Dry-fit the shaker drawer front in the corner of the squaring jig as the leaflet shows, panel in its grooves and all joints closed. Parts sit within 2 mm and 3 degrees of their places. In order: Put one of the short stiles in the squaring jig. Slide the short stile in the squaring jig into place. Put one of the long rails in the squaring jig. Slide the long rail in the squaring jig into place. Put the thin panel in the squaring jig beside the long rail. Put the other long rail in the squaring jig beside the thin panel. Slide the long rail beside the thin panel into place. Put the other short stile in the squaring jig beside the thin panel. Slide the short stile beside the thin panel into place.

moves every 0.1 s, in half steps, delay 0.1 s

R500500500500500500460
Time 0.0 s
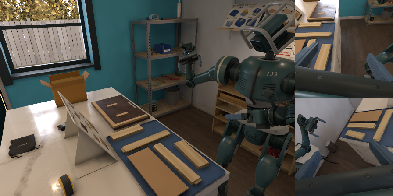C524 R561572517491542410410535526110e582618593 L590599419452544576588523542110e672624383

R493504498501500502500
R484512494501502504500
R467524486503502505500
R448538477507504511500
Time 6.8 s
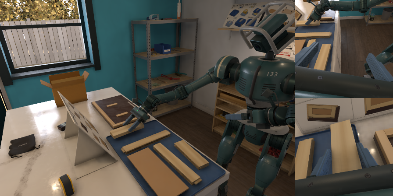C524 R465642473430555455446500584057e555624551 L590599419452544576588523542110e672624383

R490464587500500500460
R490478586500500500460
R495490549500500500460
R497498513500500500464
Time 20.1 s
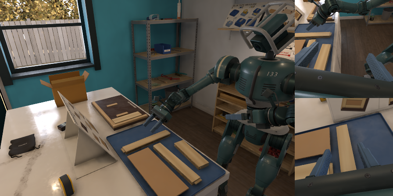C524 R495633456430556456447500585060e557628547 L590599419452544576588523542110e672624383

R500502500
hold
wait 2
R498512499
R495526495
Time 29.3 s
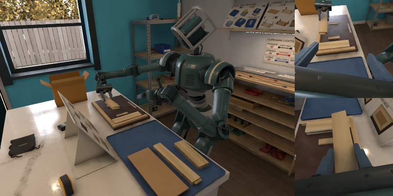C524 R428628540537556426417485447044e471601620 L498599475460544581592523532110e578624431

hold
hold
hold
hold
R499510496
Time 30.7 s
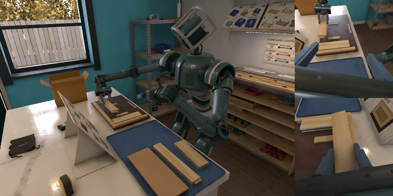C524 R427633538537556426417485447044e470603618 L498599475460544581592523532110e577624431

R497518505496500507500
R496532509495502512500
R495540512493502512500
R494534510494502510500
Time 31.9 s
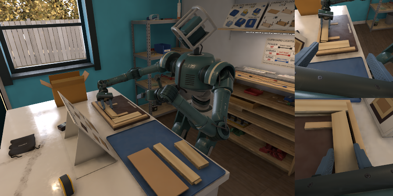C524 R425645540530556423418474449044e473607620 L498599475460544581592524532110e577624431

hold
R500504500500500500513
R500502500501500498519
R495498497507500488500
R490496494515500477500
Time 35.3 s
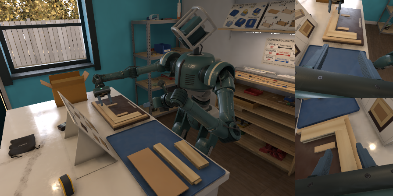C524 R427632531539558429412500452054e468602613 L501604463448548571584514552068e590624427

R547498421505534495500 L514524438504468484500
R547500419505536495500e502496506 L514524436507468486500
R547500419505536495500e494490493 L513526434507466486500
R547498419503534495500 L514524436507466486500
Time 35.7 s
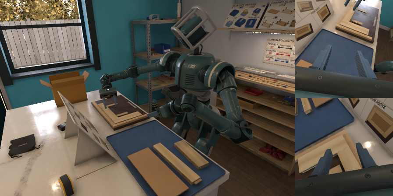C524 R438629512521561423403505478054e469602616 L504610448436552556567502574054e602623426

R549500421503534495500 L514524436509466487500e538498502
R547500421502534493500 L514526436510468489500
R547498419502536493500 L515526434510468489500
R547500419504536493500 L517526431508466490500
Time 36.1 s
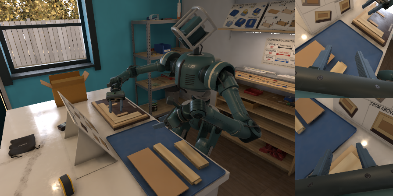C524 R449629495503562422401510504054e466600610 L508615433428556542545491589054e610622426

R547502421502536493500 L517526431506464490500
R546506424502536493500 L517526431506466492500
R548508423500536494500 L516526429506466492500
R547510421500536492500 L518526429504464493500
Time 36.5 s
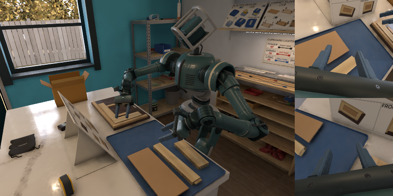C524 R458629479488564424405514527054e464602592 L511620420424559527523484596054e618620427

R547510421500536492500 L518526429504464493500e519502507
R547508421500534494500 L520528428507464494500e514502507
R550510423500534494500 L518528429507464494500e514500505
R552510422498534492500 L520526428507464494500
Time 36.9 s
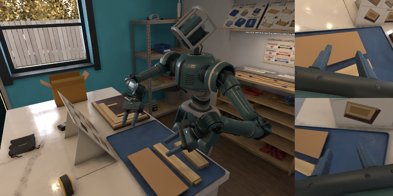C524 R469631461472565430416519551054e468608569 L515626404422562509495480598054e622620428

R552510422498534492500 L521528430507464496500
R550512424498534494500e556480394 L520528428507464496500
R547510429498532494500e551454404 L519526433507468496500
R541508437498528494500e552450416 L516522442505470497500
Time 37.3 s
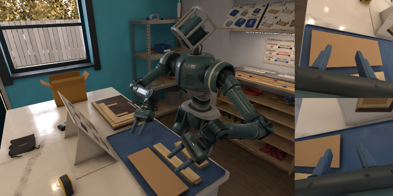C524 R481634442457567439435524572054e480608544 L520633386425565489465474590054e624619428

R529506455499520496500e544466441 L511516458503478497500
R517502473498512499500e528478466 L508510475502488499500
R507500488e512490484 L503504489502494499500
hold
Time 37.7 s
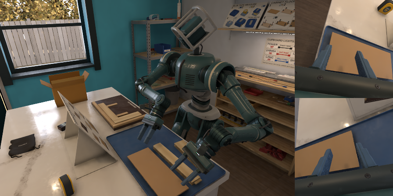C524 R488635431450567446448526581054e490600530 L523637377429567480450472582054e623620428

hold
hold
R495510497 L497508497498500501500
R490522492e501496498 L492520492
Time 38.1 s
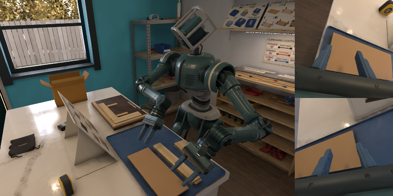C524 R488635431449567446449527582054e490600530 L523637376429567479449472581054e622620428

R482536488e502486493 L484534488
R479542485498500501500e504486493 L481542484498498499500
R484540488e507498494 L484540488
R492534492 L492532494
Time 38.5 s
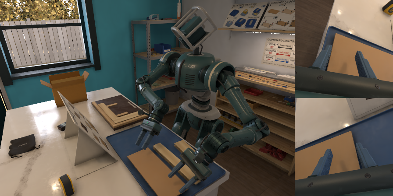C524 R485642428449567446449527582054e491598529 L520644374430567478449473581054e619623428

R497526497 L498526499
R499520498 L500520500
R503512497 L497510505
R507504494 L496504507
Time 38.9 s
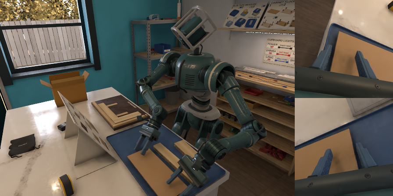C524 R483649427449567446449527581054e493601528 L519650373430567477448473581054e617625429

R506500492 L496500507
R504500493 L495500505
L497500503
hold
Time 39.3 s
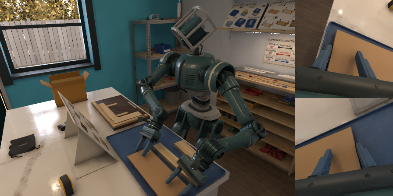C524 R484649425449567446449527582055e494601527 L518650374430567477448474581055e617625430

hold
hold
R503496497 L497496505
R503486497 L497486505
R501470498 L497470505
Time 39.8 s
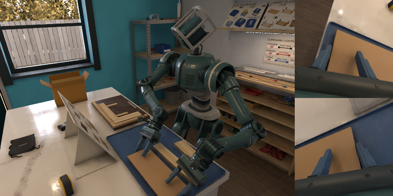C524 R484649425449567446449527582055e495601527 L518650374430568477448474581055e617625430

R500446506 L493448514
R493430520 L487432528
R480450551 L476450558
R468476581 L464476588
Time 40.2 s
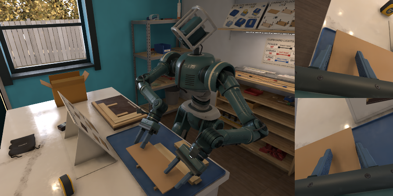C524 R483637429449567446449527582055e490596529 L516639378430567476447474581055e618622428

R461490593 L457492601e485524512
R461492595 L455494603e475528515
R463494595 L457496603e471526514
R461494595 L457496603e464528514
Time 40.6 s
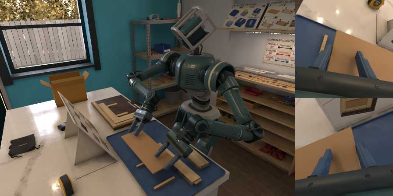C524 R474636450449567446449527582055e475595546 L508637399430568476447475581055e615626430

R461494595 L457496603e457530516
R462494597 L458494605e451530519
R462494597 L458494605e446528521
R461496595 L457494603e438528525
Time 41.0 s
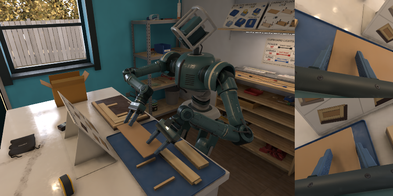C524 R466635472449567446449527582055e465594567 L499636420430567476447474581055e606632433

R461496595 L457496603
R461494595e493484614 L457496603
R464494597e503482611 L457496603
R464496597e513484610 L459496602
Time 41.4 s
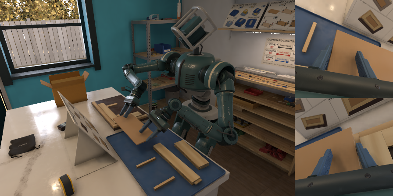C524 R457634494449567446449527582055e462591591 L490635442430567476447474581055e592638439

R461498595e522486612 L460498604502504499500e432502524
R461500595e532486612 L458498605e431466490
R464502597e542486609 L457502603502502501500e426442470
R464504597e550484603 L457504603e420438480
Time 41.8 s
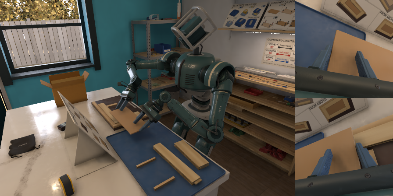C524 R448634515449567446450527582055e466588615 L481635463430567476448475582055e577637443

R463502595 L459504602e413444500
R463502595 L459504602502502499500e412452519
R463502595 L459504602e415460537
R463502595500498500500 L460502604e420464550
